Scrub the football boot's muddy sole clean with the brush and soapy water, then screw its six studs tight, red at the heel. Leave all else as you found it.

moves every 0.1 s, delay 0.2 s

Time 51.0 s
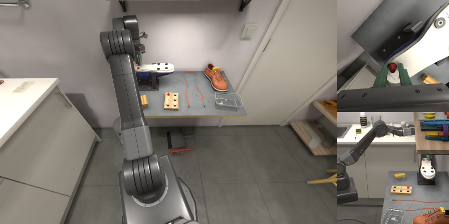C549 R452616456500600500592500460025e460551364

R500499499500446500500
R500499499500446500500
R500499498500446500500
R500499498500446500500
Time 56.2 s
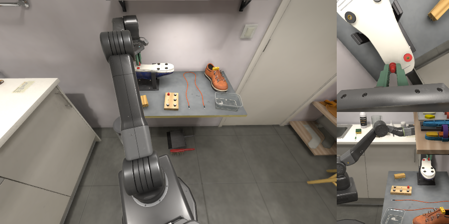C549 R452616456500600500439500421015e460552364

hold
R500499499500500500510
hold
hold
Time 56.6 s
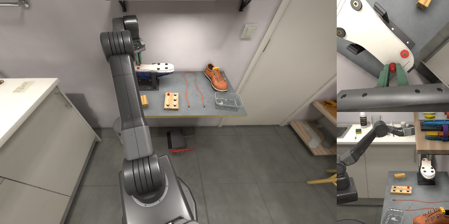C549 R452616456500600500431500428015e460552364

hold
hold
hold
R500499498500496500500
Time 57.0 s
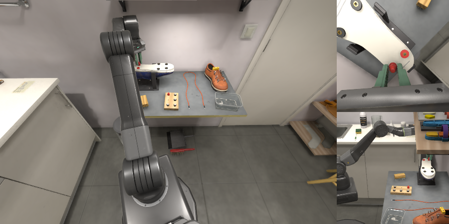C549 R452616456500600500431500428025e460552364

R500500499500478500500
R500499499500458500500
R500499499500448500500
R500499498500446500500
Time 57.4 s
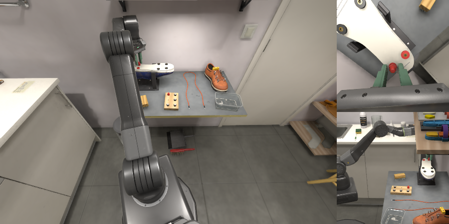C549 R452617456500600500448500414025e460552364

R500499499500446500500
R500499499500446501500
R500499499500446501500
R500499499500445500500
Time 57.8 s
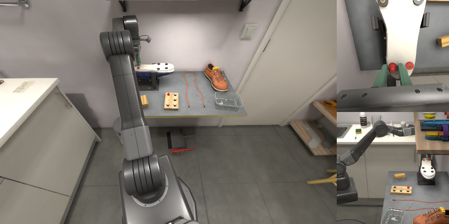C549 R452616456500600500525500403025e460551364

R500499499500445500500
R500500499500446500500
R500499499500446500500
R500499499500446500500
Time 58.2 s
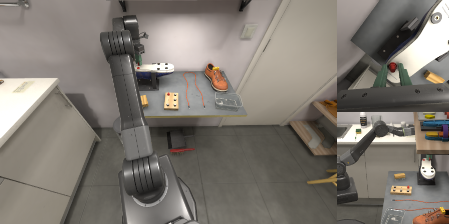C549 R452616456500600500588500452025e460552364

R500499499500446500500
R500500498500446500500
R500499498500446500500
R500499499500446500500
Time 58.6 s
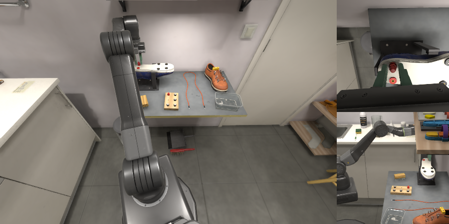C549 R452616456500600500596500529025e460551364

R500499499501446500500
R500499499500446500500
R500498499500445500500
R500499499500445500500
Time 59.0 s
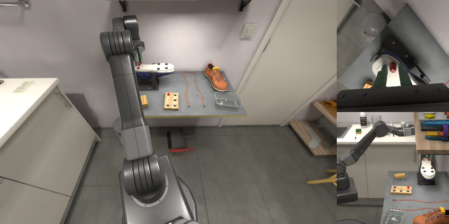C549 R452617456500600500545500589025e460551364

R500500499500446500500
R500499499500446500500
R500499499500446500500
R500499498500446500500
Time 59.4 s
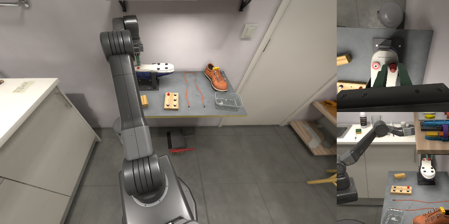C549 R452616456500600500467500594025e460552364

R500499498500446500500
R500499499500449500500
R500499499500468501500
R500500499
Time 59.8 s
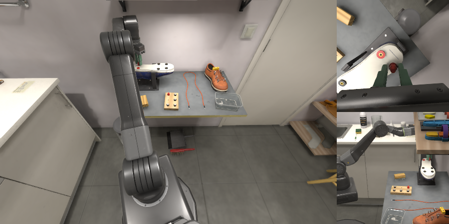C549 R452616456500600500409500542025e460552364

R501499499500498500500
R500499499500500500475
hold
hold
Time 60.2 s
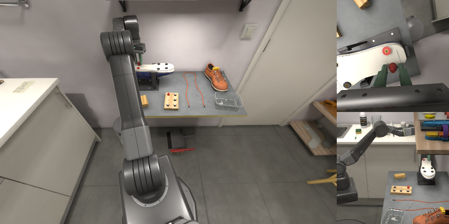C549 R452616456500600499403500523025e460552364

hold
hold
hold
R501499499501504500500
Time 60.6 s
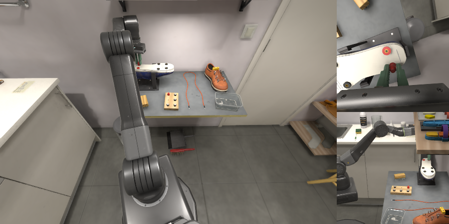C549 R452616456500600499403500524015e460552364

R501500499501522500500
R500500499500542499500
R500500499500552500500
R500500499500554500500
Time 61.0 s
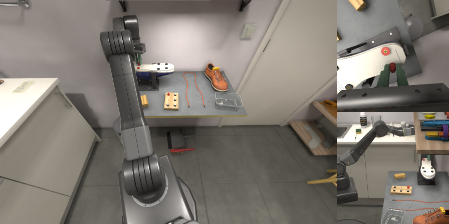C549 R452616456500600500411500545015e460552364

R500500499500554500500
R500500499500554500500
R501500499500555500500
R501500499500555500500
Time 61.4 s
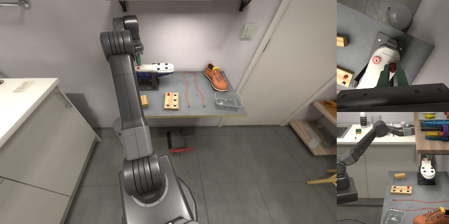C549 R452616456499600500470500595015e460551364

R501500499500554500500
R500500498500554500500
R500500498500554500500
R500500498500554500500
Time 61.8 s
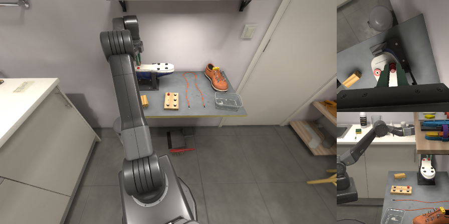C549 R452616456500600500548500588015e460551364

R501500499500554500500
R501500499500554500500
R500500498500555500500
R500499498500555500500
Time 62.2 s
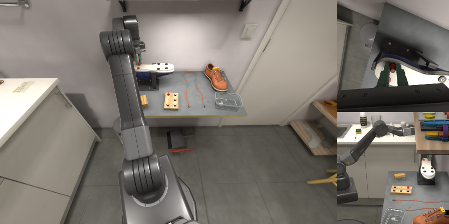C549 R452616456500600500596500527015e460551364

R500500498500554500500
R500500499500554500500
R500500499500554501500
R500499499500554501500
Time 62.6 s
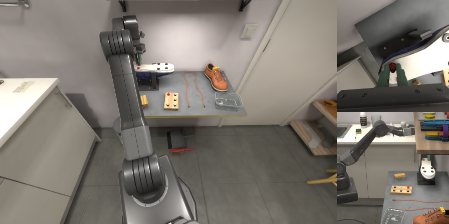C549 R452617456501600500586500449015e460551364

R500500499500554500500
R500500499500554500500
R500500499500555500500
R500499499500555500500
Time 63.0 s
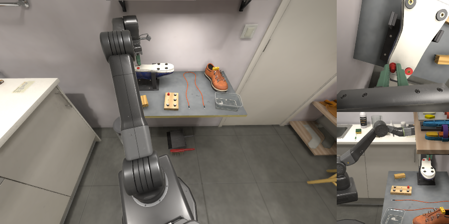C549 R452617456500600500523500403015e460552364

R500499499500554500500
R500500499501550500500
R500500499500532500500
R500500499500512500500
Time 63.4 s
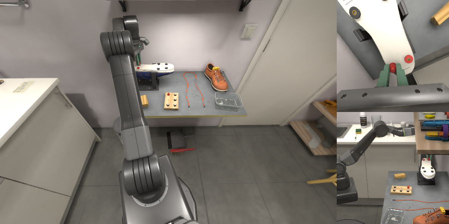C549 R452617456500600500446500416015e460551364

hold
hold
R500499499500500500510
hold
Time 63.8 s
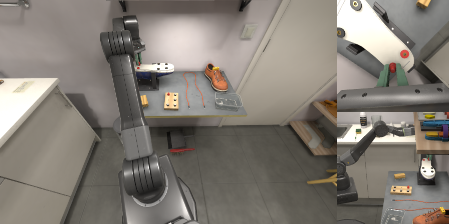C549 R452617456500600500431500428015e460552364

hold
hold
R500499498500496500500
R500499498500477500500
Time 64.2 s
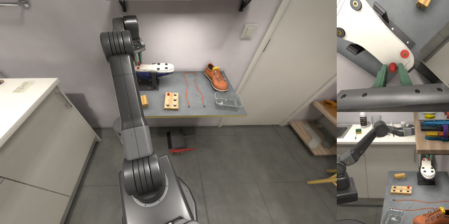C549 R452617456500600500430500428025e460552364

R500499499500457500500
R500499499500448500500
R500500499500446500500
R500499499500446500500
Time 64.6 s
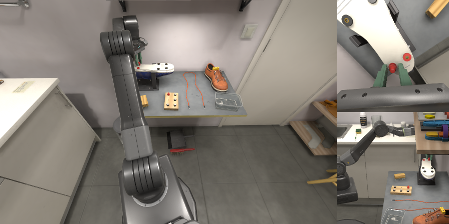C549 R452617456500600500466500406025e460552364

R500499499500446500500
R500499499500446500500
R500499499500446500500
R500499499500446501500
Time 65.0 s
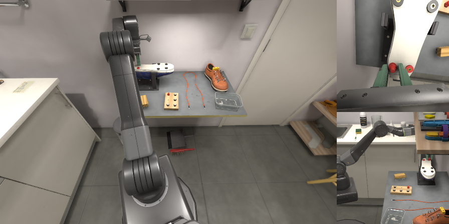C549 R452617456501600500544500410025e460551364

R500499499500446500500
R501499499500446500500
R500499498500445500500
R500499499500446500500
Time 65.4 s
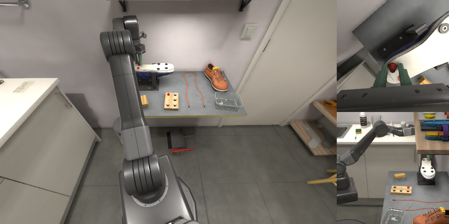C549 R452617456500600500595500470025e460551364

R500499499500446500500
R500499499500446500500
R500499499500446500500
R500499499500446500500
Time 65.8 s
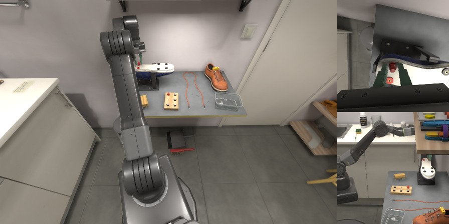C549 R452617456500600500588500548025e460551364

R500500499500445500500
R500500498500445500500
R500499498500446500500
R500499499501446500500
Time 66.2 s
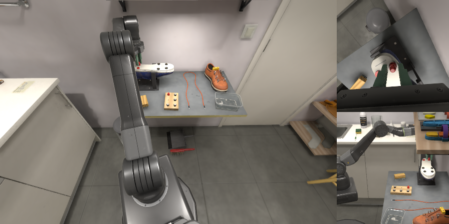C549 R452617456500600500526500597025e460551364

R500499499501446500500
R500499499500446500500
R500499499500446500500
R500499499500446500500
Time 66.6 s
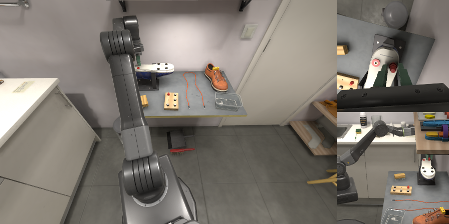C549 R452617456500600500449500586025e460551364

R500499499500449500500
R500499499500468500500
hold
R500499498500498500500
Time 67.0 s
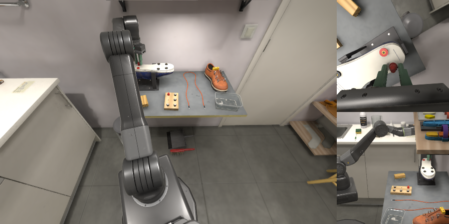C549 R452617456500600500404500528025e460552364

R500499499500500500475
R500499499
hold
hold
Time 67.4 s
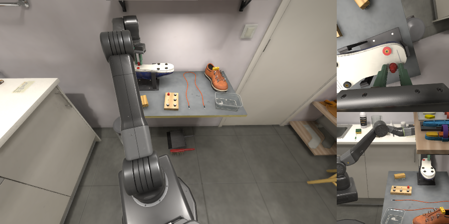C549 R452617456500600500403500524025e460552364

R500499499500504500500
R500499499500522500500
R500499499500542500500
R500499498500552500500
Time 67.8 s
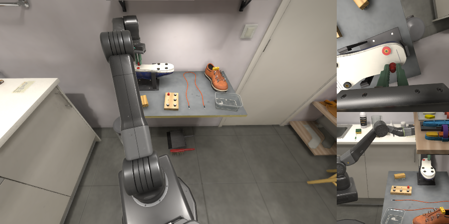C549 R452617456500600499405500530015e460552364

R500499498500554500500
R500499499500555500500
R500499499500555500500
R500499499500554500500
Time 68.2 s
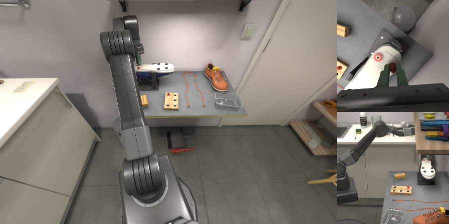C549 R452617456500600500451500587015e460551364

R500499499500554500500
R500499499500554500500
R500499499500554500500
R500499499500555500500
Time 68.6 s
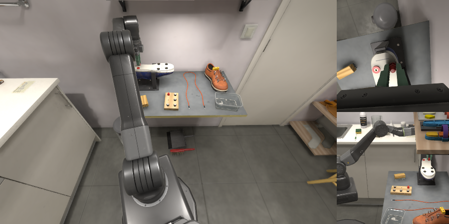C549 R452617456500600500530500595015e460551364

R500499499500555500500
R500499499500554500500
R500499498500554500500
R500499498500554500500
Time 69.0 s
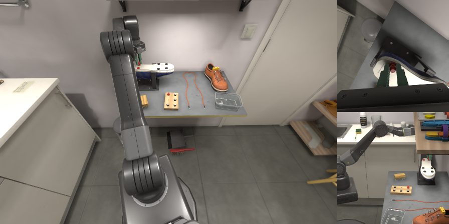C549 R452617456500600500590500544015e460551364

R500499498500554500500
R500499499500555500500
R500499499500555500500
R500499499500554500500
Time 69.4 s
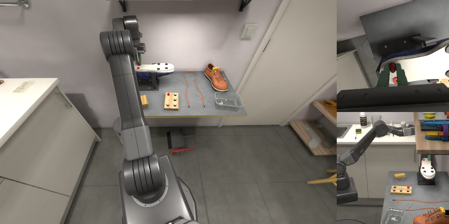C549 R452617456500600500594500466015e460551364

R500499499500552500500
R500499499500540500500
R500499498500528500500
R500499498500522500500
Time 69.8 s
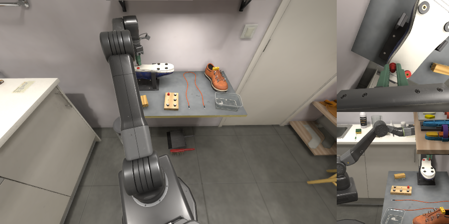C549 R452617456500600500544500410015e460551364

R500499498500520500500
R500499499500521500500
R500499499500494500500
hold
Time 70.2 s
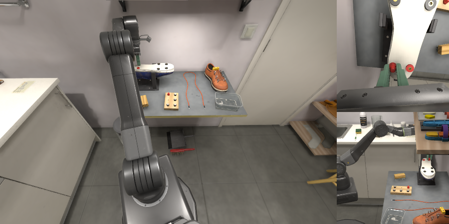C549 R452617456500600500514500401015e460551364

hold
hold
hold
R500499499500500500516
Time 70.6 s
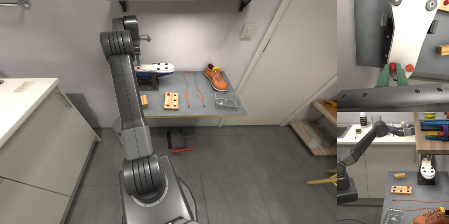C549 R452617456500600500523500403015e460551364

R500498499
R500492499
R501485498501499500500
R505481494501495500500
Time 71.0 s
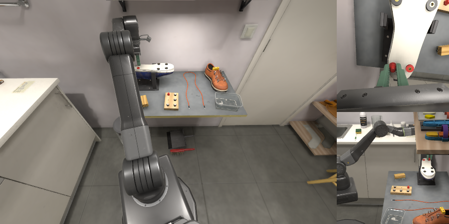C549 R452616456500600500523500403027e460552364

R511480490500490500500
R523487482500487500500
R533495474500485500500
R539498468500484500500
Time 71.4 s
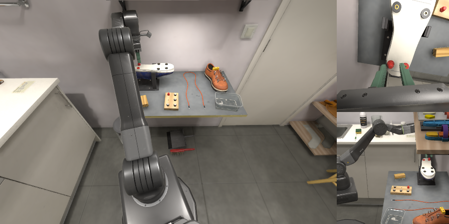C549 R455609454500600501533500406031e463545359

R541499466500483500500
R541500467499482500500
R541502468499482500500
R538506469500482500500
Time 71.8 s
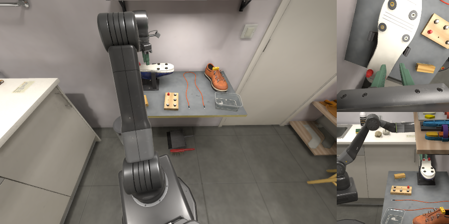C549 R472609441500600501555501416031e472533347

R536508470500482499500
R532512473500482499500
R529516476500482500500
R526521479500482500500
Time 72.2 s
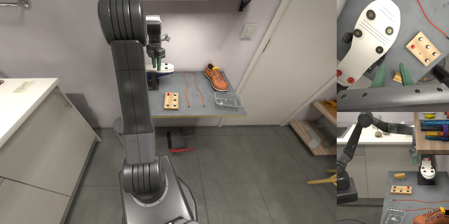C549 R488612428500600501575500434031e478526339

R523525481500482500500
R518531484500482499500
R514535488500482499500
R509539492500483500500
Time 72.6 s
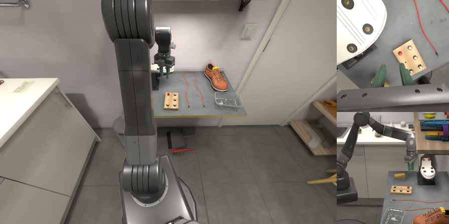C549 R499622420499600501590501457031e482525337

R506539494500485500500
R503530496500489500500
R500519498500493500500
R499508499500496500500
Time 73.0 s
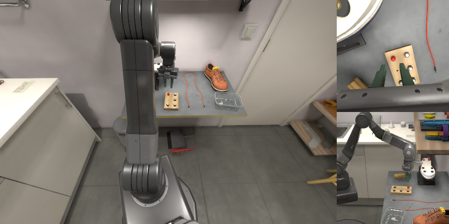C549 R503639417499600500598501480031e484529342

R499502499
hold
hold
R499504499500503499500
